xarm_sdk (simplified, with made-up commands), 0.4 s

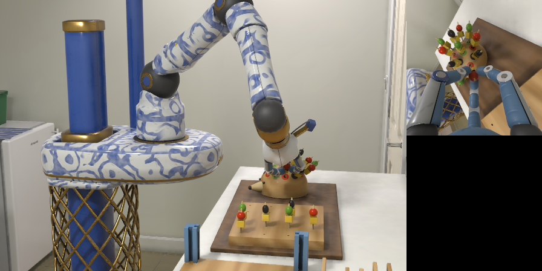R 434 -145 109, 10 76 -64, 14 -65 -75, 14, tips 0 -16 146, 12 7 146, -13 8 146. Base. Camera 558 -1656 503, -22 96 -20, 98 22 -1
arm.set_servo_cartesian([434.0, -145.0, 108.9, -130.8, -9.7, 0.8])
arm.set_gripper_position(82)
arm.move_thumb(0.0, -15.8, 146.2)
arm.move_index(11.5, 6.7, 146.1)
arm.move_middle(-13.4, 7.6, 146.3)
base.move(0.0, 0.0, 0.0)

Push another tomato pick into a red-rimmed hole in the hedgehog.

arm.set_servo_cartesian([433.6, -140.2, 105.4, -131.1, -10.8, -0.6])
arm.set_gripper_position(0)
arm.move_thumb(0.0, -10.4, 143.8)
arm.move_index(7.7, 4.6, 144.3)
arm.move_middle(-7.3, 2.0, 142.6)
base.move(-0.1, -0.1, 0.0)
